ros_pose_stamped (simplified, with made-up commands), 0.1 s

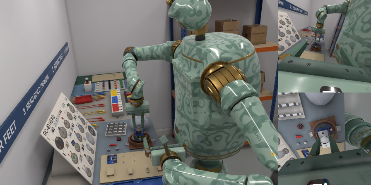R 300 -172 100, 0 -1 -100, -100 -2 0, 29. L 243 144 208, 2 -100 -1, -100 -2 0, 110. Base. Camera 380 923 718, -8 -92 -37, -99 11 -7
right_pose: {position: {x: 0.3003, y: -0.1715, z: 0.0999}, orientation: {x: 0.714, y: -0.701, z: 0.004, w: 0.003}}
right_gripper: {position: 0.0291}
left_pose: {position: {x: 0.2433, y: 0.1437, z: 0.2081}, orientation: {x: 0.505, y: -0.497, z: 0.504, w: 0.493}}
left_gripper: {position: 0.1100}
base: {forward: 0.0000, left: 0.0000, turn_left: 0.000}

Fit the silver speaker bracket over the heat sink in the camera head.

right_pose: {position: {x: 0.3013, y: -0.1724, z: 0.0975}, orientation: {x: 0.713, y: -0.701, z: 0.004, w: 0.003}}
right_gripper: {position: 0.0230}
left_pose: {position: {x: 0.2433, y: 0.1437, z: 0.2081}, orientation: {x: 0.505, y: -0.498, z: 0.505, w: 0.493}}
